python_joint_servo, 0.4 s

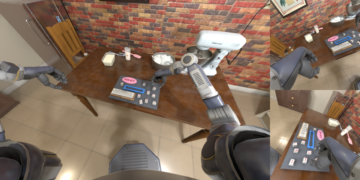R joints 47 59 -58 81 84 -87 -26, 509 -178 130, -22 16 -96, 59 81 0, 22, tips 15 21 124, 15 73 125, 6 44 74, -10 40 66, -22 39 59. L joints 75 64 -41 101 83 -101 3, 429 345 261, -3 -26 -97, -97 26 -3, 22, tips 15 -30 123, 21 -65 125, 4 -68 125, -12 -70 122, -28 -72 109. Torso joints 507. Base. Camera 108 -4 601, 61 -4 -79, -6 -100 0
right.servo_j([0.827, 1.036, -1.018, 1.414, 1.464, -1.521, -0.454])
right.gripper.move(0.022)
right.move_thumb(0.015, 0.021, 0.124)
right.move_index(0.015, 0.073, 0.125)
right.move_middle(0.006, 0.044, 0.074)
right.move_ring(-0.010, 0.040, 0.066)
right.move_little(-0.022, 0.039, 0.059)
left.servo_j([1.305, 1.120, -0.720, 1.770, 1.457, -1.754, 0.054])
left.gripper.move(0.022)
left.move_thumb(0.015, -0.030, 0.123)
left.move_index(0.021, -0.065, 0.125)
left.move_middle(0.004, -0.068, 0.125)
left.move_ring(-0.012, -0.070, 0.122)
left.move_little(-0.028, -0.072, 0.109)
torso.move(0.507)
base.move(0.000, 0.000, 0.000)

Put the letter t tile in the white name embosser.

right.servo_j([0.778, 0.965, -1.065, 1.259, 1.504, -1.550, -0.717])
right.gripper.move(0.023)
right.move_middle(0.006, 0.043, 0.074)
right.move_little(-0.021, 0.039, 0.059)
left.servo_j([1.305, 1.117, -0.722, 1.774, 1.454, -1.754, 0.055])
left.gripper.move(0.030)
left.move_thumb(0.015, -0.024, 0.124)
left.move_index(0.021, -0.070, 0.125)
left.move_middle(0.004, -0.069, 0.125)
left.move_ring(-0.012, -0.071, 0.122)
left.move_little(-0.027, -0.072, 0.109)
torso.move(0.508)
